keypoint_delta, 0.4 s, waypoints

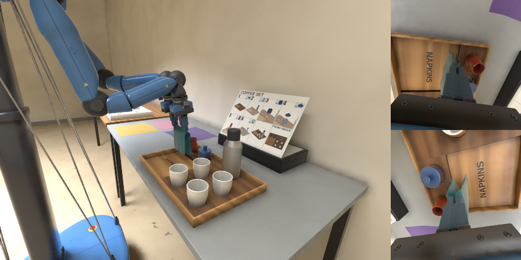R -45 249 823, 14 99 9, -84 17 -52, 2. L -100 250 911, 14 99 9, 84 -17 51, 3. Base. Camera 1233, 1 30 96, 100 -2 0

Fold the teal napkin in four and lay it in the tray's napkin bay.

R524511486505499504498501498 L522511485496500498504499502 B500500500
